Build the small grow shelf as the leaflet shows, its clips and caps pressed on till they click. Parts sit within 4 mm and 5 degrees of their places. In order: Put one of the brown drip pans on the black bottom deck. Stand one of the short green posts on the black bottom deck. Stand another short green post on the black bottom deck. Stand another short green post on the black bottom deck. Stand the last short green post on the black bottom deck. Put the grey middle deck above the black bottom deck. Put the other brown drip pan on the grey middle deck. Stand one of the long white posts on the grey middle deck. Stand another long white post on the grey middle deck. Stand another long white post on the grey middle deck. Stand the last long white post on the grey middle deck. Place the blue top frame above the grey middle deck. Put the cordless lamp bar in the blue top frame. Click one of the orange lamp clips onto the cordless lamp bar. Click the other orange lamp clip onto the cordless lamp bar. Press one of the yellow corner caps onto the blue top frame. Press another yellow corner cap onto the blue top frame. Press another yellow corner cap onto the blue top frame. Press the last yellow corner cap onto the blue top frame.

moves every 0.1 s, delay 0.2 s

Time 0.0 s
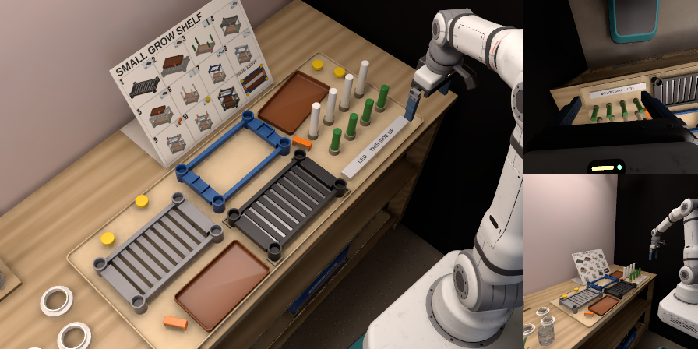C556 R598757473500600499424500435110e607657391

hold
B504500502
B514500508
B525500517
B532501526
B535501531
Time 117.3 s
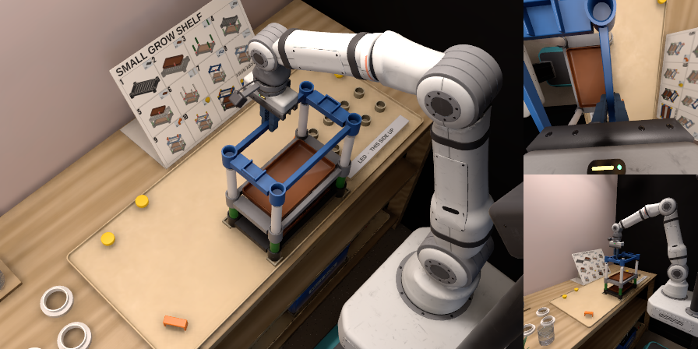C556 R508751452500600499427501568011e574657397

hold
hold
R500500500
R500503500
R501505500
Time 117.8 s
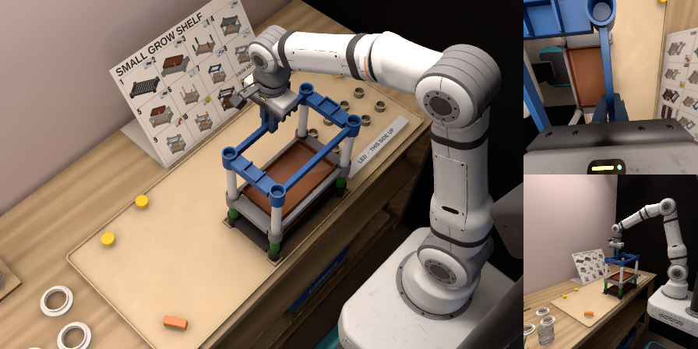C556 R508751452500600499427500568011e574657397

R501505500
R500504500
R500504500
R500504500
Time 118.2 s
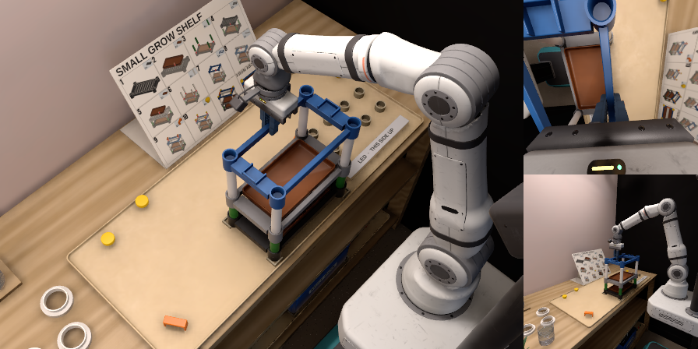C556 R508753452500600499427500568011e573658397

R500504500
R500505500
R501505500
R501504500
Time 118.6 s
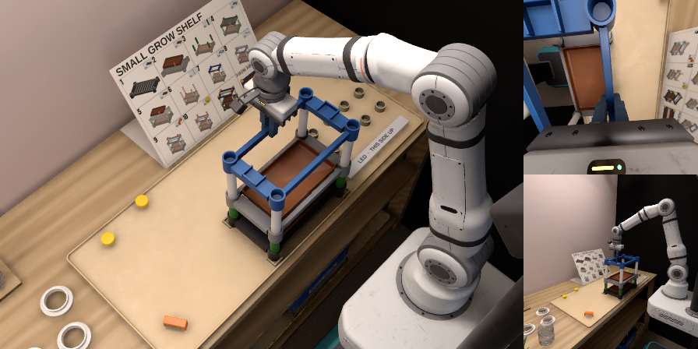C556 R508756452500600499427500568011e573658398

R500504499
R500504499
R500502500
R500501500500500500515
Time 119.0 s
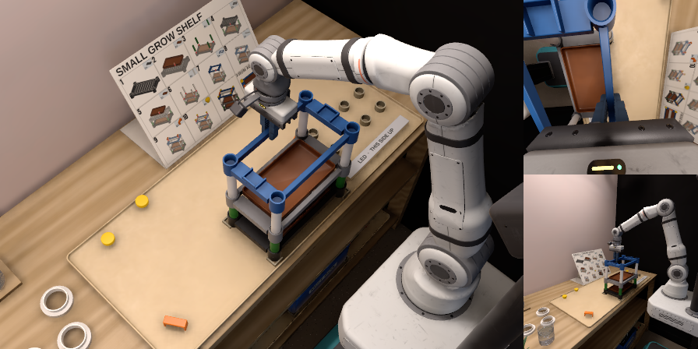C556 R508758452500600499427501568011e572658399

R500501500
hold
hold
hold
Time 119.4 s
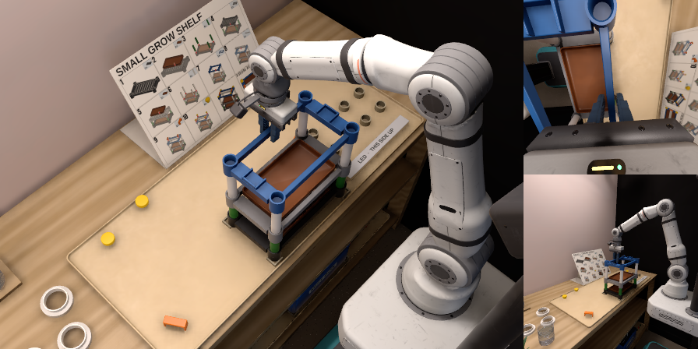C556 R508758452500600499427501568025e572658399

hold
R500488500
R501477500
R503475501
R506478503500500500520
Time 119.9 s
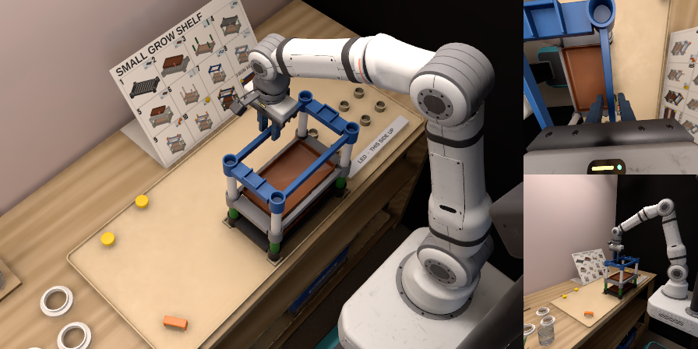C556 R508755452500600499427501568026e572658398

R517479508
R531480513
R541484517
R545488520
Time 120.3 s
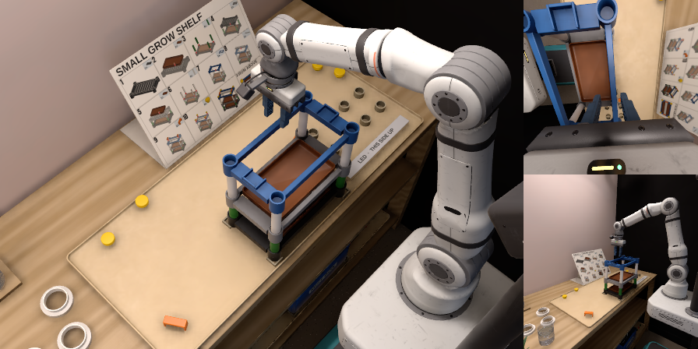C556 R513745455500600499427501568040e577656396

R547493521
R548497521
R548502520
R546507520
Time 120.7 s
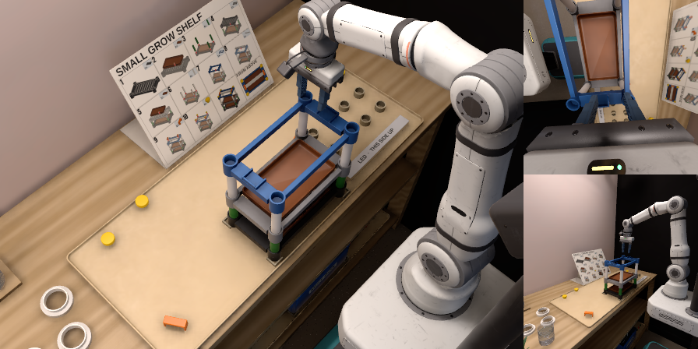C556 R533741463499600499427500568046e585655392

R545514520
R543520519
R539527517
R535533516
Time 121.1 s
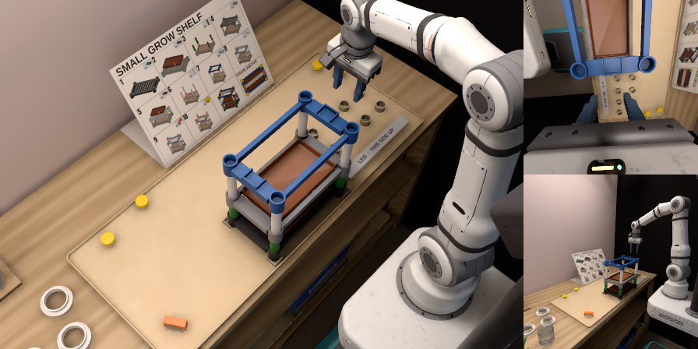C556 R553745472499600499427500568046e590654392

R530539514
R525542511
R521546509
R517548507
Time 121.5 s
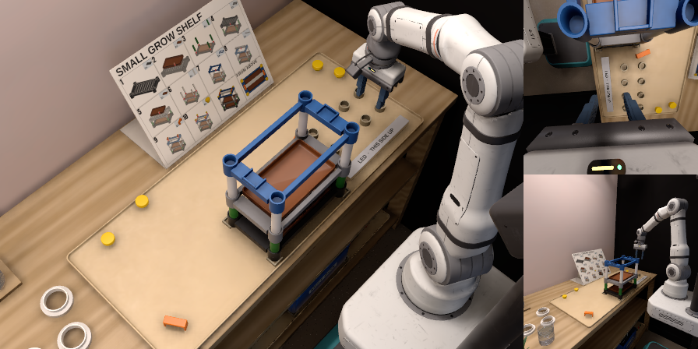C556 R568760478499600499427500568046e590655399

R513550506
R510551504
R507551503
R505550502
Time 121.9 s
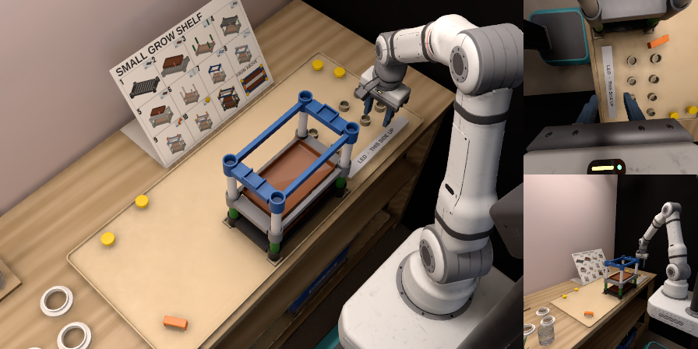C556 R575782481500600499427501568046e589659413

R503545501
R501538500
R500527500
R500518500
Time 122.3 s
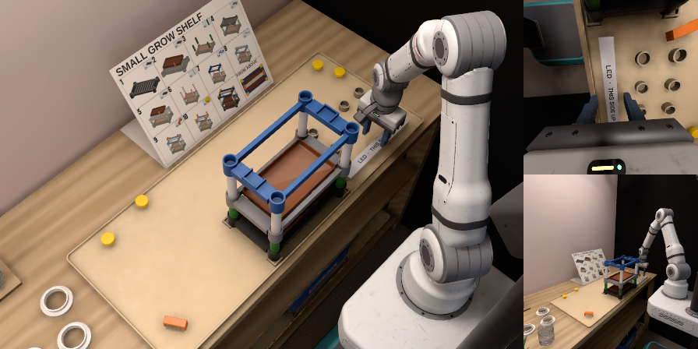C556 R577803482500600499427501568046e586667428

R500509500
hold
hold
hold
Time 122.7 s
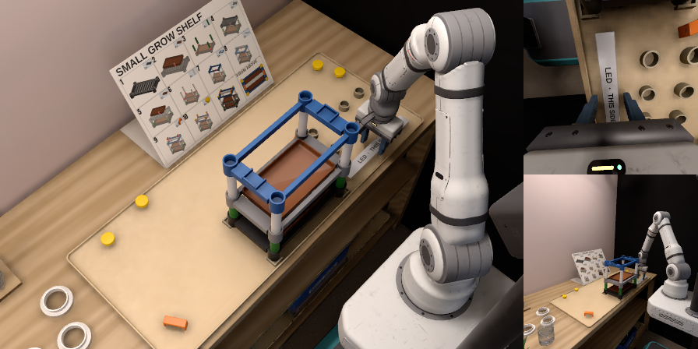C556 R577810482500600499427500568046e585671435

hold
R501508500
R501515500
R500516500
R500512500
R500506499
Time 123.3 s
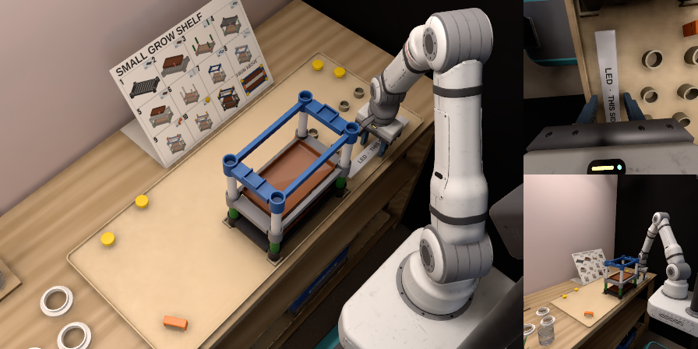C556 R577813482500600499427501568046e585673438

R500502500
hold
hold
R500500500500500500472
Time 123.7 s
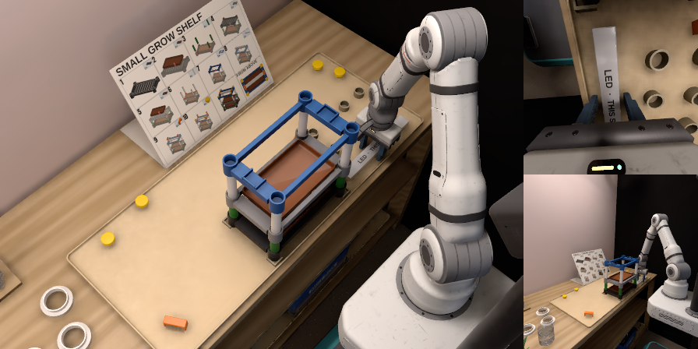C556 R577817482500600499427500568046e584675440

hold
hold
hold
hold
hold
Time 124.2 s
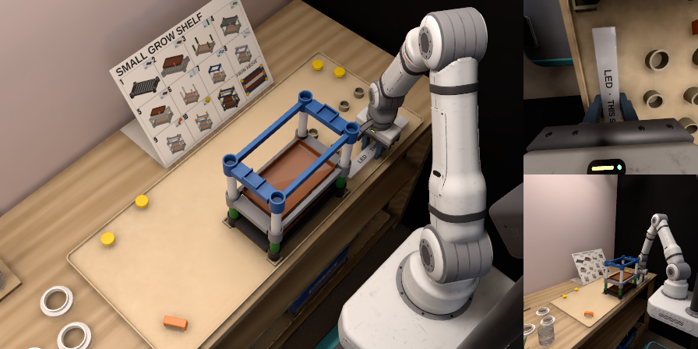C556 R577817482500600499427500568032e584675440

R500498500
R500491500
R500482500
R500471500
R500462499
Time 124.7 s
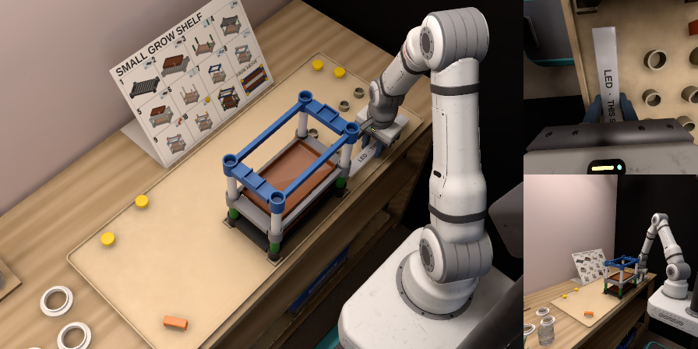C556 R577814482500600499427501568031e584674439

R500453499
R499448499
R499446499
R498446498
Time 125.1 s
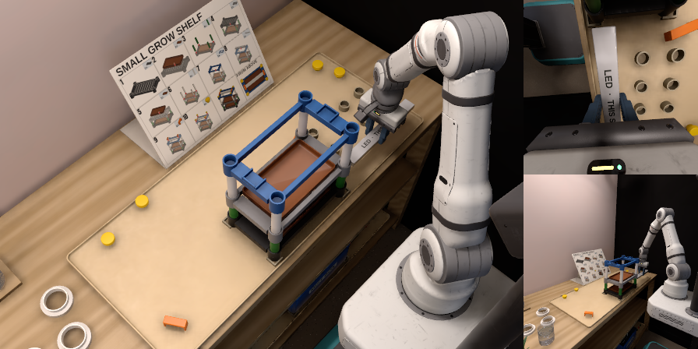C556 R577796482500600499427500568031e587666427

R498446499
R499446499
R499446499
R499447499
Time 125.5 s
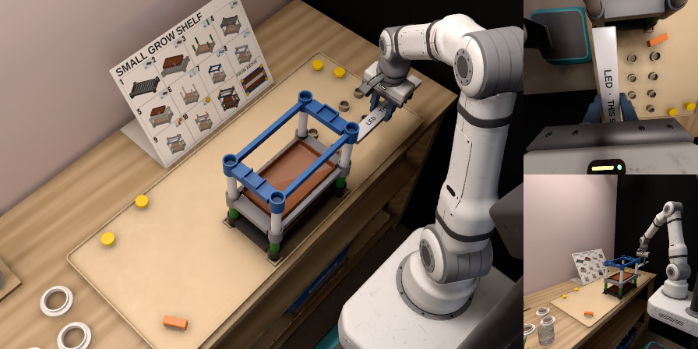C556 R576772481500600499427500568031e590658410

R499452499
R498461498
R494474496
R491485494
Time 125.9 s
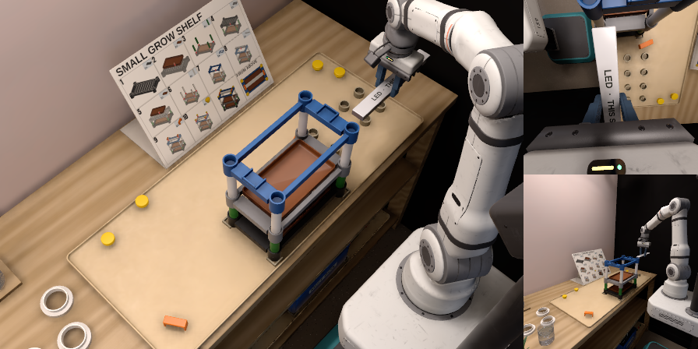C556 R575751480500600499427500568031e592655398

R492484495
R495476496
R495463495
R492452494
